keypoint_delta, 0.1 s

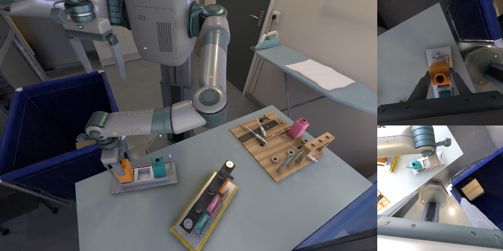R -288 318 539, 0 100 0, -95 0 30, 128. L -272 649 352, -3 100 0, -18 0 98, 54. Base. Camera 789, 1 74 67, 100 -1 0

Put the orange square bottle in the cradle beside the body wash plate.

R500500500500500499500500499 L502501501500501492497500503 B500500500
